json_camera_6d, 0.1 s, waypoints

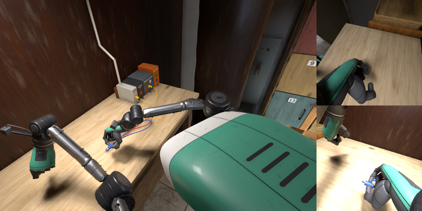R -217 194 741, -17 95 27, -84 -28 46, 2, tips 18 34 107, 18 57 108, 7 46 62, -10 43 55, -22 42 50. L -476 237 655, -41 42 81, -8 -90 42, 15, tips 17 -26 106, 17 -68 108, 6 -43 74, -10 -40 66, -21 -39 60. Base. Camera 678, -6 -79 -61
{"right": {"position": [-0.217, 0.194, 0.741], "rotation": [-0.513, 0.145, -0.846, -0.841, -0.282, 0.461], "gripper": 0.002, "thumb": [0.018, 0.034, 0.107], "index": [0.018, 0.057, 0.108], "middle": [0.007, 0.046, 0.062], "ring": [-0.010, 0.043, 0.055], "little": [-0.022, 0.042, 0.050]}, "left": {"position": [-0.476, 0.237, 0.655], "rotation": [-0.906, -0.106, -0.409, -0.085, -0.903, 0.421], "gripper": 0.015, "thumb": [0.017, -0.026, 0.106], "index": [0.017, -0.068, 0.108], "middle": [0.006, -0.043, 0.074], "ring": [-0.010, -0.040, 0.066], "little": [-0.021, -0.039, 0.060]}, "base": [0.000, 0.000, 0.000]}

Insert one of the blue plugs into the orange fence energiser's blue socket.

{"right": {"position": [-0.217, 0.194, 0.741], "rotation": [-0.515, 0.135, -0.847, -0.840, -0.277, 0.466], "gripper": 0.000, "thumb": [0.019, 0.041, 0.103], "index": [0.020, 0.049, 0.103], "middle": [0.007, 0.045, 0.063], "ring": [-0.010, 0.043, 0.055], "little": [-0.021, 0.042, 0.051]}, "left": {"position": [-0.476, 0.238, 0.656], "rotation": [-0.910, -0.104, -0.402, -0.081, -0.906, 0.416], "gripper": 0.014, "thumb": [0.017, -0.026, 0.107], "index": [0.017, -0.068, 0.108], "middle": [0.006, -0.043, 0.074], "ring": [-0.010, -0.040, 0.065], "little": [-0.021, -0.039, 0.060]}, "base": [0.003, -0.003, 0.004]}
